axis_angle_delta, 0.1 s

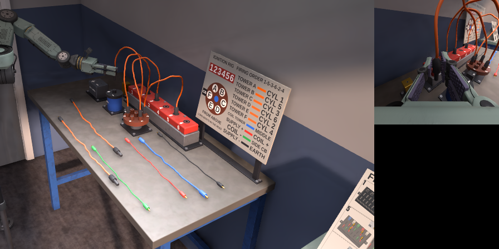R 718 -102 177, 79 -61 -10, -61 -79 4, 18. Base. Camera 76 -1790 909, 47 73 -50, 86 -51 7

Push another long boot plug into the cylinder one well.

position: 3.6 -2.7 -1.1; rotation: 0.27 -0.48 0.83 3.7; gripper: 0.0
base: 0.0 0.0 0.0
